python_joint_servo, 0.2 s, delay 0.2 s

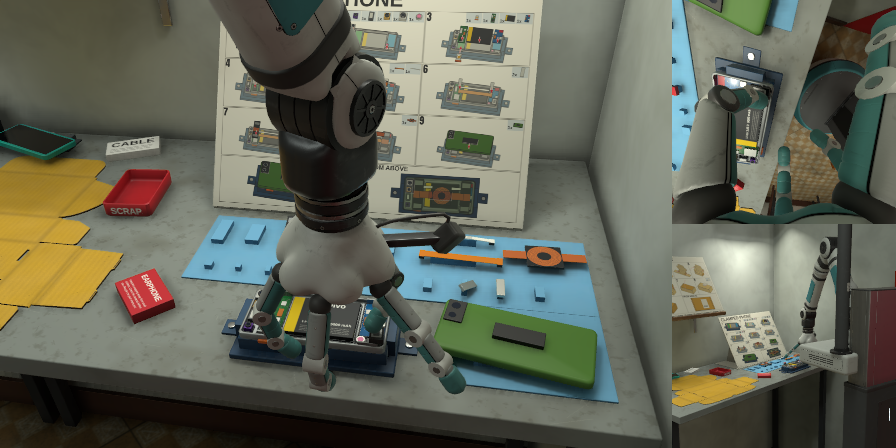R joints 13 24 127 0 29 -167, 459 -90 54, 0 0 -100, -90 45 0, 71, tips 0 -43 145, 113 -37 129, 25 35 145, -25 35 145, -113 -37 129. Torso joints 689. Base. Camera 81 -281 485, 74 37 -57, 42 -91 -4
arm.servo_j([0.226, 0.413, 2.220, 0.006, 0.508, -2.912])
arm.gripper.move(0.071)
arm.move_thumb(0.000, -0.043, 0.145)
arm.move_index(0.113, -0.037, 0.129)
arm.move_middle(0.025, 0.035, 0.145)
arm.move_ring(-0.025, 0.035, 0.145)
arm.move_little(-0.113, -0.037, 0.129)
torso.move(0.689)
base.move(0.000, 0.000, 0.000)

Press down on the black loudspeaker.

arm.servo_j([0.227, 0.428, 2.218, 0.006, 0.495, -2.912])
arm.gripper.move(0.075)
arm.move_thumb(0.000, -0.045, 0.146)
arm.move_index(0.112, -0.037, 0.129)
arm.move_middle(0.026, 0.037, 0.147)
arm.move_ring(-0.026, 0.037, 0.147)
